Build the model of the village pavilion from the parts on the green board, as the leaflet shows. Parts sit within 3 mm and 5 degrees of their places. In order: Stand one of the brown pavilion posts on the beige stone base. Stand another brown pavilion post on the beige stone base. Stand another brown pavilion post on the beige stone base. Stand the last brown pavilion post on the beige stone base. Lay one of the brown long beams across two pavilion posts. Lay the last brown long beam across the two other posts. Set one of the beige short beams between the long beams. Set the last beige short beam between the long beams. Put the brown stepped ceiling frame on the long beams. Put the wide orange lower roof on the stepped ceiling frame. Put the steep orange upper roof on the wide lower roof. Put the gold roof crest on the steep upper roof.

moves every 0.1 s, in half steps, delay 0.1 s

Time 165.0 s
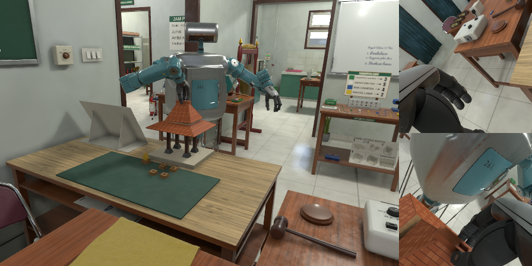C517 R482570606502600504547495588012t515534624i521560626m504560625e412547605 L614584637504600493453508588045t515483624i521423625m504423626e625566726

R501484499
R500482500
R499488501t501508498m500496498
hold
R500498500
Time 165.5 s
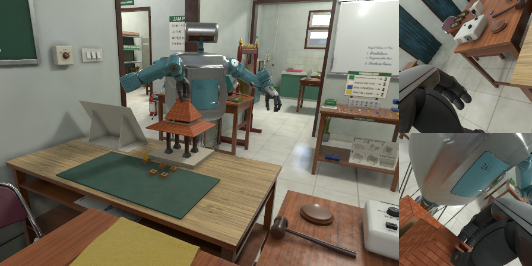C517 R483567606502600504547495588012t515533624i521560626m504561625e413546604 L614584637504600493453508588045t515483624i521423625m504423626e625566726

hold
hold
hold
R499502501
R500506503497500500500
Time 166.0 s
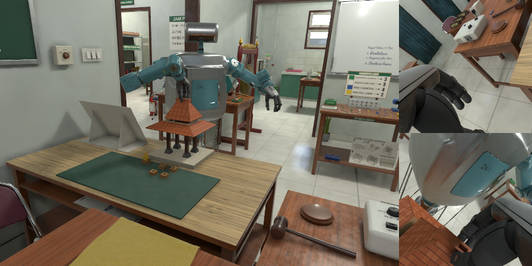C517 R483567606502600504547495588012t515533624i520560626m504560625e413546604 L614584637504600493453508588045t515483624i521423625m504423626e625566726

R500508503
R499506501
R500506500
R500508500
R500510500
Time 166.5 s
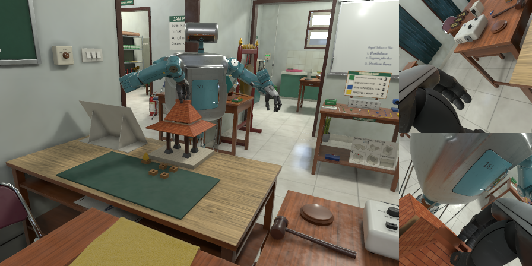C517 R482569606502600503547496588012t515533624i520559626m504560625e412546605 L614584637504600493453508588045t515483624i521423625m504423626e625566726

R500510500
R500508500
hold
hold
hold
R499496499
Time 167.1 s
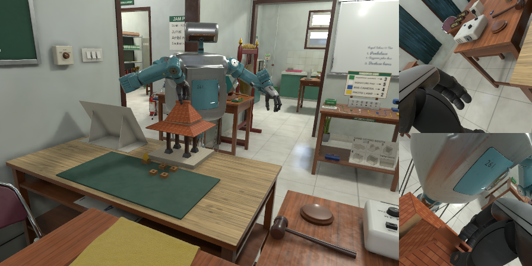C517 R482570606502600503547496588012t515533624i520559625m504560624e412547605 L614584637504600493453508588045t515483624i521423625m504423626e625566726

R499488499
R500482500
R500478500
hold
R500494500
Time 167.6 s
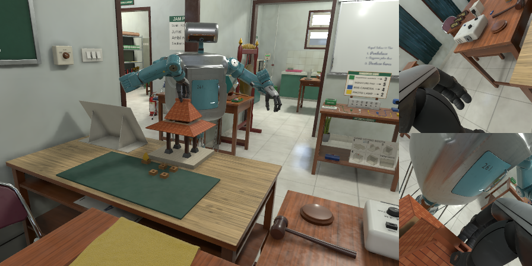C517 R482566606502600503547496588012t515533624i520559625m504560625e412546605 L614584637504600493453508588045t515483624i521423625m504423626e625566726

hold
hold
L477500496500504500500
L451498491500510500500
L424498483503514500500
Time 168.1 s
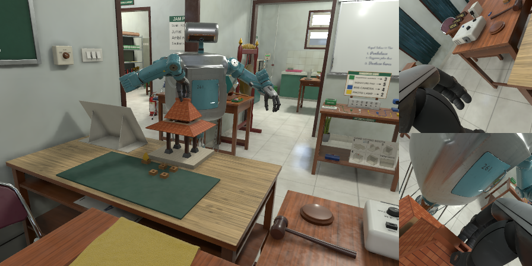C517 R482566606502600503547496588012t515533624i520559625m504560625e413546604 L611584637504600493455508589045t515483624i521423625m504423626e625566725

Rt501510497i500494498m501498499 L406498482503518500500
L396496480503520500500
L394496481503520500500
L393498480503522500500
L395498478501522501500
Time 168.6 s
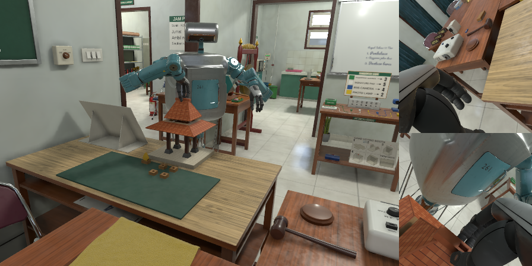C517 R482566606502600503547497588012t515533624i521559625m504560625e413546604 L585584631503600494470506595045t515483624i521423625m504423626e619573708

L396498480501520501500
L394498481504520502500
L394496481504520502500
L395496478503522500500
L395498478501522501500e444492435
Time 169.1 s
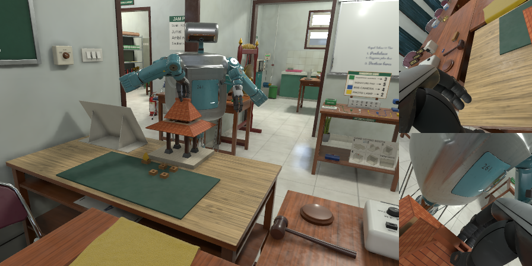C517 R482566606502600503547497588012t515533624i521559625m504560625e413546604 L557583625501600497489503599045t515483624i521423625m504423626e605577687

L394498481501520501500e460470434
L394496481501520501500e471450431
L396496480501522501500e471438431
L396498480503522503500e465434434
L399498480503520503500e459434439
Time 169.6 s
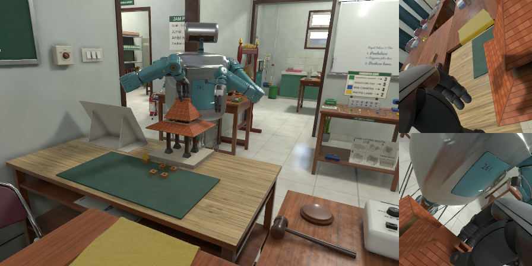C517 R482566606502600503547497588012t515533624i521559625m504560625e413546604 L528582619501600498509501600045t515483624i521423625m504423626e594567668

L417498485503516503500e459452456
L440498488501512501500e467468474
L468498495e482484487
Le496494496
hold
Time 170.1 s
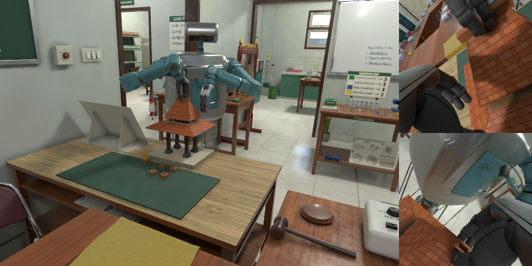C517 R482566606502600503547496588012t515533624i521559625m504560625e413545604 L512582616501600500519500598045t515483624i521423625m504423626e585556657

hold
L500500500
R499500501t502510497
R494502505
R490504510500502500500
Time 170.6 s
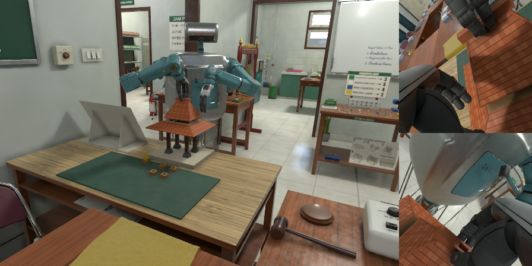C517 R482567606502600503547496588012t515533624i521559625m504560625e412546604 L512582616500600500520500598045t515483624i521423625m504423626e585556657

R491502508
hold
R500500500
hold
hold
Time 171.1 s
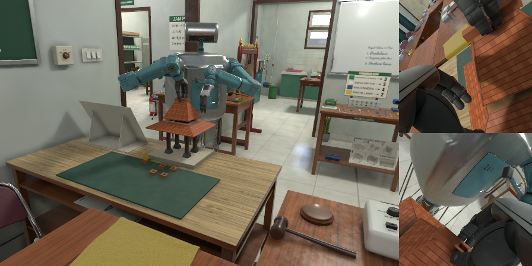C517 R481567607502600503548496588012t515533624i521560626m504560625e410545606 L512582616500600500519500598045t515483624i521423625m504423626e585556657

hold
R500500497501498499500
R500502497504496499500
R500506497
R500508500
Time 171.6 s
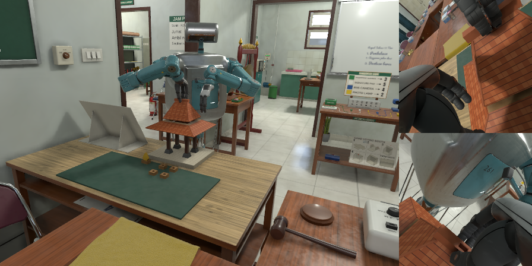C517 R481568607502600505547495588012t515533624i521560626m504560625e411545606 L512582616500600500519500598045t515483624i521423625m504423626e585556657

R500508500
R500508500
R500510500
R499510501
hold
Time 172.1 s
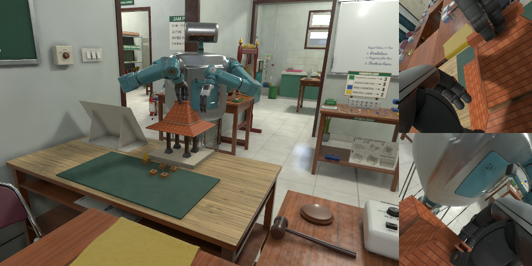C517 R481571607502600505547494588012t515533624i521560626m504560625e410546606 L512582616500600500519500598045t515483624i521423625m504423626e585556657

hold
R500500500
hold
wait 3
R491488505t501505499i500497499m500499500 L521504505500496500500
R486474508t500501500i500499500m500499500 L546508511500492500500
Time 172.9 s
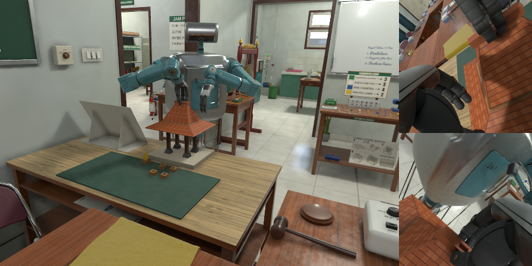C517 R481571607502600505547495588012t515533624i521560626m504560625e410546607 L512582616500600500519500598045t515483624i521423625m504423626e585556657

R490454507t500499500i500501500m500501500 L572512518500486500500
R496444498i500500499 L590516523500482500500
R494462473501500499500i500501500m500501500 L600518524501478501500
R488494446503498497500t500493500i500508500m500507500 L601520523501478501500e576508558
R477530429504498496500e504506499 L601520523501480499500
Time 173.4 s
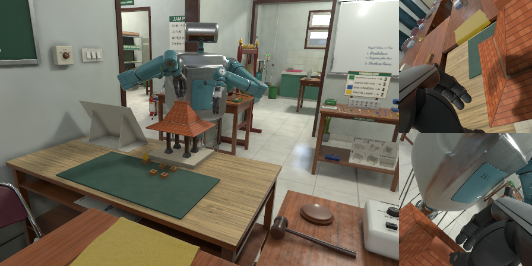C517 R478561606503600505547494588013t515532624i521560625m504561625e410543606 L531585621499600500506500600045t515483624i521423625m504423626e600560667

R467556421 L600518524501480499500
R456568426500500497500 L600518524501478499500
R447570432e487502510 L600518524501478499500
R437568439496500501500e483492511 L600518524500480500500
R428566444494502503500e481496515 L600518524500480500500
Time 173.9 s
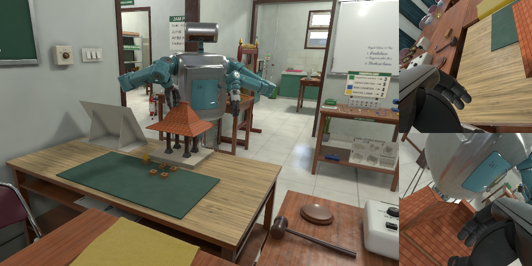C517 R469574587506599508546490588027t515526624i521568625m504568625e410545606 L558590628500600500486500599045t515483624i521423625m504423626e618560687

R419562455494502503500e481498515 L600518524501480499500
R413558461494502505500e481496515 L598518523501480499500
R409556467493500507500 L598518523500478500500
R407554472493500507500 L600518524500478500500
R410556477494500505500 L601518526499480499500
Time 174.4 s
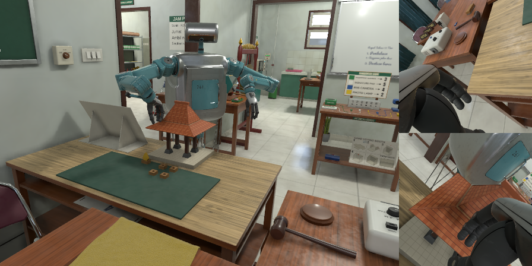C517 R447590574504600504547495588027t515526624i521568625m504568625e405544610 L585595635499600500468499595045t515483624i521423625m504423626e629556711

R420564482494500505500 L597518524499480499500
R452584493 L579516519500484500500
R487600504 L556510513500488500500
R508604514 L531506507
R513598523 L510502502501498499500
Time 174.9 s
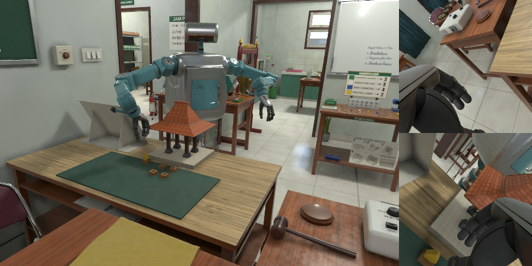C517 R432611571501600501547499588027t515526624i521568625m504568625e404548612 L607599641500600500453500588045t515483624i521423625m504423626e632550728

R515578527
R513554523
R508526514
hold
R500500500
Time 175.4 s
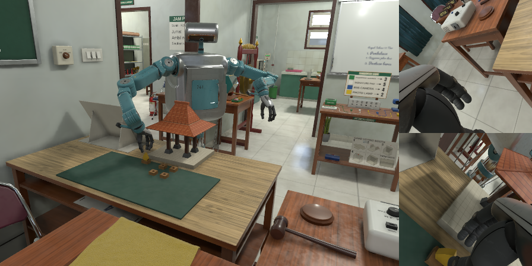C517 R435629576501600500547499588027t515526624i521568625m504568625e406555614 L609600641500600501452500588045t515483624i521423625m504423626e632550728

hold
R501502499t500502500i500497500m500498500
R500510500i500498500m500500501
R500522500t500504499i500497499m499500500
R500530500t500499500i500499500m500501500
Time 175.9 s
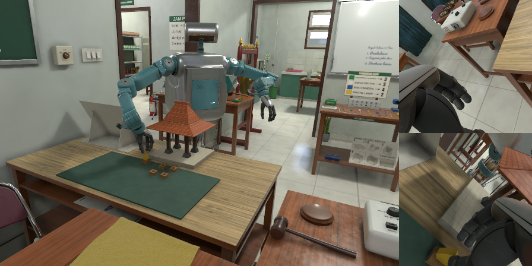C517 R435630576501600500547500588025t515527624i521566625m504567625e406556614 L609600641500600500452500588045t515483624i521423625m504423626e632550728

R500532497t500503500i500497500m500499500
R500532497499502501500t500502500i500498500
R499528499
R500516500t500499500i500501500
Rt500502500i500499500m500499500
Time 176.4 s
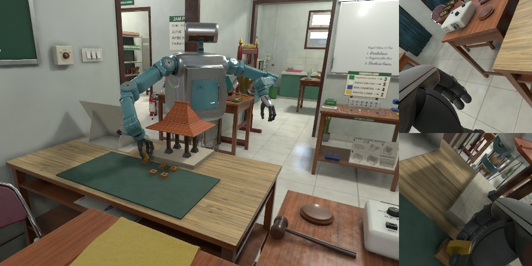C517 R435638576500600500548500588020t516530624i521563625m504566625e409560613 L609600641500600501452500588045t515483624i521423625m504423626e632550728

R500500500t500499501i500501501m500498500
Rt500502500i500498500m500499500
Rt499500500m500498500
Rt500505500i500494500m500495500
Rt500504500
Ri500495500m500495500
Rt500504500i500494500m500495500
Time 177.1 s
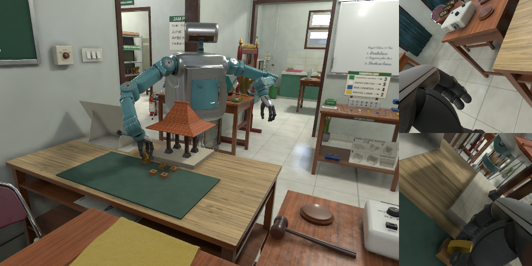C517 R435638576500600500548500588013t515533624i521559626m504561625e410560613 L609600641500600501452500588045t515483624i521423625m504423626e632550728

Rt500499500i500499500m500495500
Rt499500500i500498500m500499500
Rt500504498i500496498m500500499
Rt500506498
R500498500t500506499m500499500
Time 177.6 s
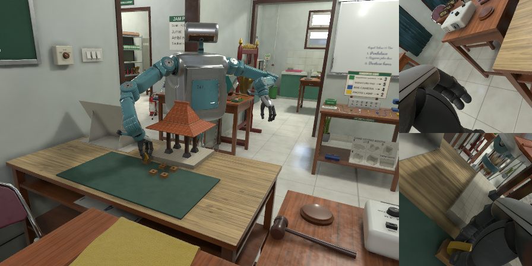C517 R435638576500600500548500588010t515532625i521557626m504558626e410560613 L609600641500600501452500588045t515483624i521423625m504423626e632550728

R500486500i500496499m500498500
R500472500t501505499
R500466500m500498499
R500468500e487478498
R500480500
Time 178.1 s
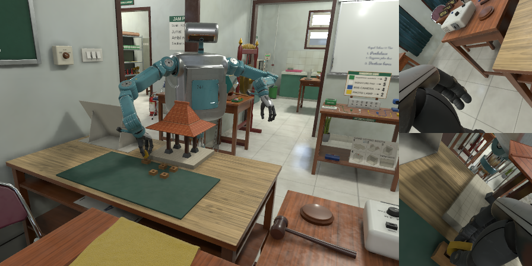C517 R435633576500600499548500588009t515534624i522557626m504558626e407558613 L609600641500600500452500588045t515483624i521423625m504423626e632550728

hold
R500500500
hold
R501496499
R512482489
R523466478
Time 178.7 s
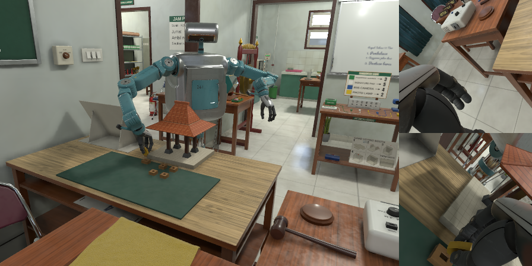C517 R435631576500600500548500588009t515534624i522557626m504558626e406556613 L609600641500600501452500588045t515483624i521423625m504423626e632550728

R539446466
R549430456500502500500
R555422456497502500500
R555420462
R557418473
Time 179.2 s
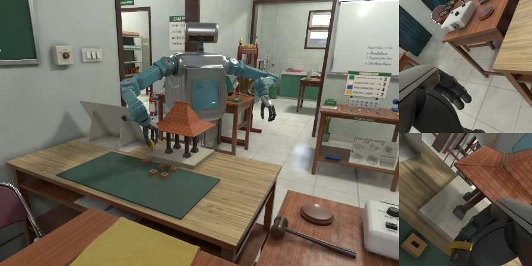C517 R445615567500600499549501587009t515534624i522557626m504558626e412554607 L609600641500600501452500588045t515483624i521423625m504423626e632550728

R559414483500502500500
R558412500497504500500
R556414516e497470491
R550416533e489466497
R547420547500502500500e483468502
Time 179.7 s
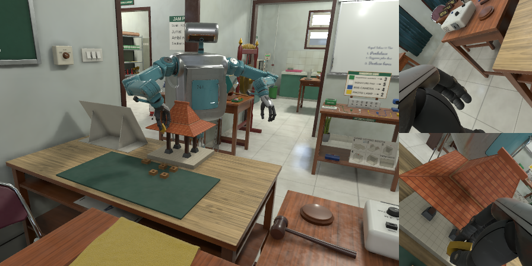C517 R461592565500600497550503587009t515534624i522557626m504558626e417548603 L609600641500600501452500588045t515483624i521423625m504423626e632550728

R543426561e480478508
R540432569500502497500e478480509
R536438576
R531440580501502499500
R529442583500502500500
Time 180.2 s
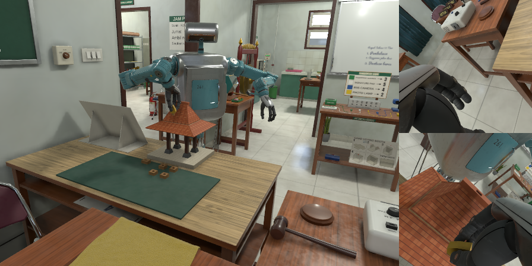C517 R472573581500600495551504586009t515534624i522557626m504558626e411541604 L609600641500600501452500588045t515483624i521423625m504423626e632550728

R530444584
R531446586
R530454582501500499500
R521484557
R512512530
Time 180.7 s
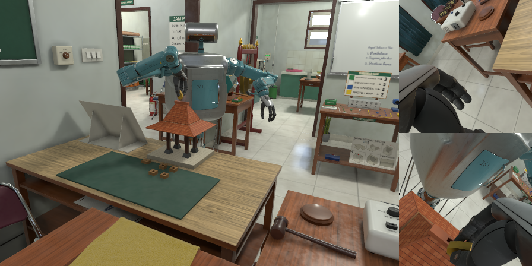C517 R479558604500600494552505585009t515534624i522557626m504558626e410537605 L609600641500600501452500588045t515483624i521423625m504423626e632550728

R504516510
R500508503
hold
hold
hold
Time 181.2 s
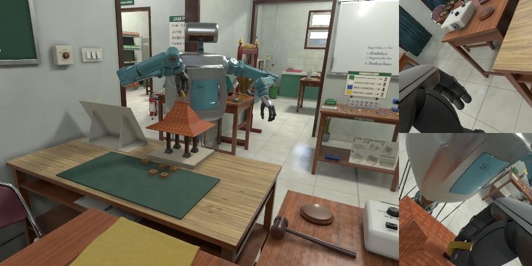C517 R481560608500600495552505585009t515534624i522557626m504558626e409538605 L609600641500600500452500588045t515483624i521423625m504423626e632550728

hold
R501500499
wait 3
R500500500500502500500
R499502499500504503500t502505499
R499504499
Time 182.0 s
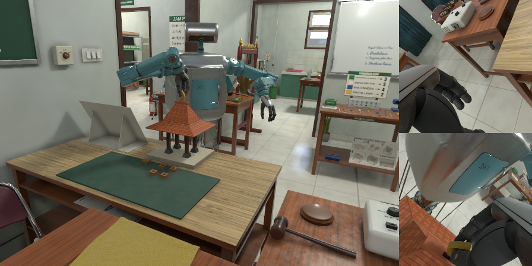C517 R481560608500600495553504585009t515534624i522557626m504558626e409538605 L609600641500600501452500588045t515483624i521423625m504423626e632550728

R500506500
R500510500
R500510500
R500510500
R501510499
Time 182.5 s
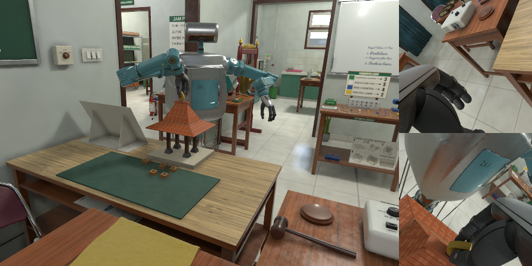C517 R481562607499600495554505584009t516533625i522557626m504558625e409539605 L609600641500600501452500588045t515483624i521423625m504423626e632550728

R501510499
R500508500
hold
R500502500
hold
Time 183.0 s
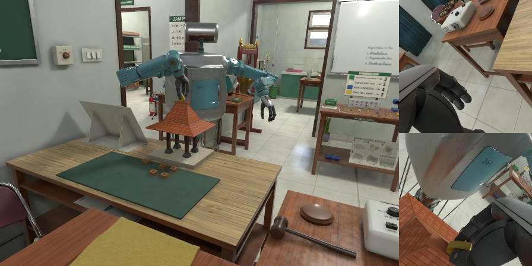C517 R481564607499600495553505584009t516533625i522557626m504558625e408539606 L609600641500600500452500588045t515483624i521423625m504423626e632550728

hold
Rt500504499i499497499
Rt500501500i500499500m500499500
Rt500499500i500501500m500501500
Rt500498500i500501500m500502500
Rt500498500i500502500m500503500
Rt500497500i500503500m500503500
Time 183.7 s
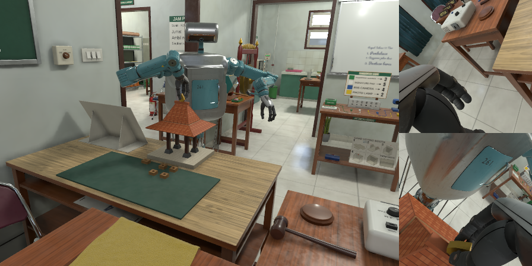C517 R481564607499600495553505584012t516532625i521558626m504559625e408539606 L609600641500600501452500588045t515483624i521423625m504423626e632550728

Rt500495500i500507500m500506500
Rt500496500i500507500
Rt500498500
Rt499500500
Ri500501499
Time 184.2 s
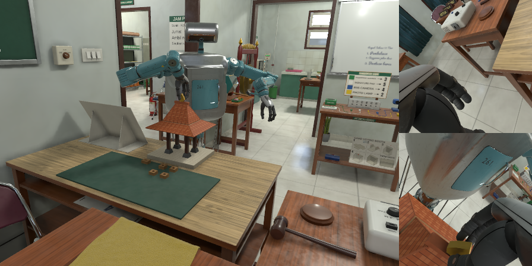C517 R481564607499600495553505584023t515528625i521566626m504566625e408539606 L609600641500600501452500588045t515483624i521423625m504423626e632550728

Ri500500499
R500496500t500499500i500501500m500501500
R501480501t500498500i500502500m500503500
R501462501
R500450503t500498500
R497442500
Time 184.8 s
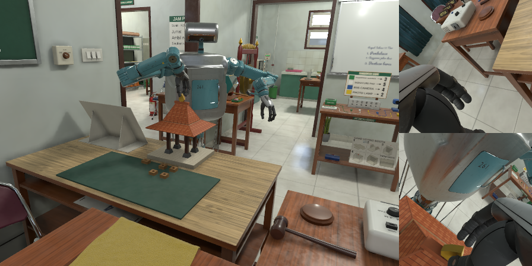C517 R481559608499600495553505584027t515526625i521568625m504568625e410538605 L609600641500600501452500588045t515483624i521423625m504423626e632550728

R486442483e512478489
R473452460e502478496
R455472438
R447488426
R454498436
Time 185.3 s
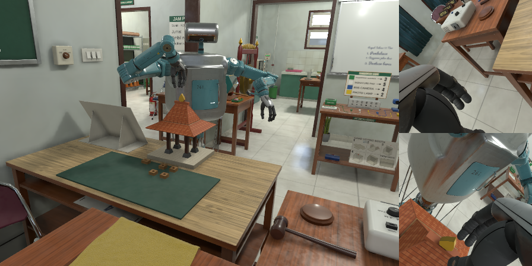C517 R474547598499600495554505584028t515525625i521568625m504569626e411534603 L609600641500600500452500588045t515483624i521423625m504423626e632550728

R466500452e499494501
R482500475e499494501
R493500493e500496500
Re500500500
R500502500500500500500
hold
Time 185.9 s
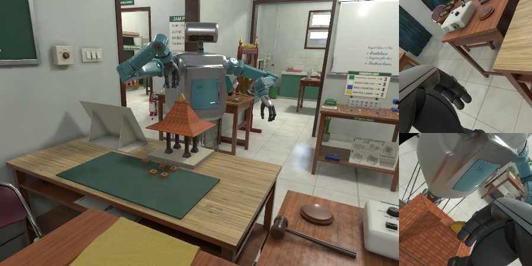C517 R468547589499600495553505584028t515525625i521568625m504569626e410533604 L609600641500600501452500588045t515483624i521423625m504423626e632550728

R500500500
hold
hold
hold
hold
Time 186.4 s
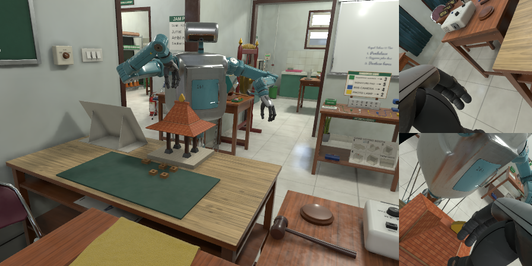C517 R468547589499600495553505584028t515525625i521568625m504569626e410533604 L609600641500600501452500588045t515483624i521423625m504423626e632550728

hold
hold
hold
